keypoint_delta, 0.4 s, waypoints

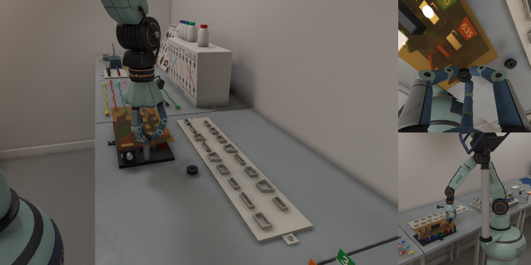R -130 312 624, 0 100 0, 65 0 -76, 27, tips 0 -22 146, 16 9 145, -15 20 146. Base. Camera 393, 1 43 90, 100 -3 0

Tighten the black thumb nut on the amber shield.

R499501499478499468520499533t500498500i500501499m496500500 B500500500
